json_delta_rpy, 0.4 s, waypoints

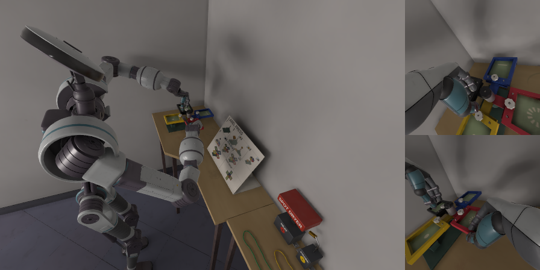R 592 364 94, -24 70 -67, 94 33 0, 1, tips 24 42 153, 27 70 155, 9 56 78. L 604 542 173, 0 0 -100, -66 -76 0, 32, tips 21 -32 154, 33 -85 155, 9 -85 154. Base. Camera 200 -827 1019, 30 72 -62, 93 -36 3

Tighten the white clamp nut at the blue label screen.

{"right": {"position": {"x": -0.4, "y": 1.3, "z": -0.9}, "rotation": {"roll": 0.1, "pitch": 0.0, "yaw": 0.6}, "grip": 0.00, "thumb": {"thumb_x": -1.3, "thumb_y": 29.0, "thumb_z": -11.9}, "index": {"index_x": 2.6, "index_y": -27.6, "index_z": -12.5}, "middle": {"middle_x": 0.0, "middle_y": -0.6, "middle_z": 0.7}}, "left": {"position": {"x": 70.7, "y": 12.0, "z": 14.7}, "rotation": {"roll": 0.7, "pitch": 0.1, "yaw": 17.0}, "grip": 0.28, "thumb": {"thumb_x": 0.2, "thumb_y": 0.4, "thumb_z": 0.0}, "middle": {"middle_x": 0.0, "middle_y": 0.2, "middle_z": 0.0}}}
